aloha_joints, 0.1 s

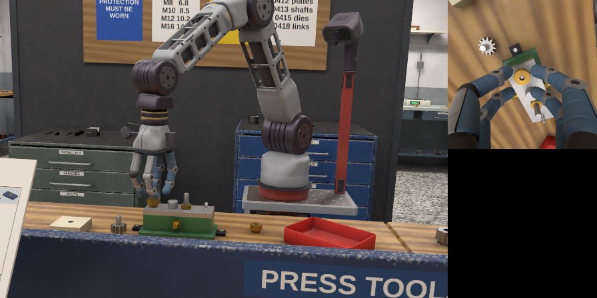R joints 34 28 97 0 55 168, 771 -315 96, 0 0 -100, -93 37 0, 24, tips 19 -20 147, 18 20 147, -18 20 147, -18 -20 147. Torso joints 356. Camera 1750 -81 363, -98 -8 -17, -9 100 3
[0.590, 0.490, 1.695, -0.003, 0.955, 2.935, 0.19, 0.019, -0.020, 0.147, 0.018, 0.020, 0.147, -0.018, 0.020, 0.147, -0.018, -0.020, 0.147, 0.356]

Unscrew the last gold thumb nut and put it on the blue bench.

[0.590, 0.506, 1.708, -0.003, 0.925, 2.934, 0.14, 0.019, -0.017, 0.147, 0.018, 0.017, 0.147, -0.018, 0.017, 0.147, -0.018, -0.015, 0.147, 0.356]
